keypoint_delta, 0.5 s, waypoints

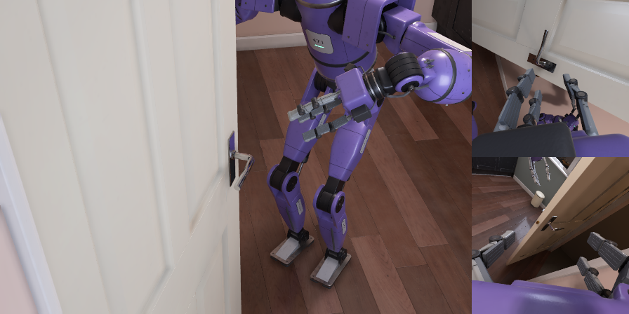R -152 701 1474, 32 41 -85, -78 -40 -48, 128. L 141 759 1133, -86 51 5, -48 -77 -43, 55. Camera 1906, -1 61 79, 100 2 0

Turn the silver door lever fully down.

R500500500500500500500500500 L415542485516542506538531433
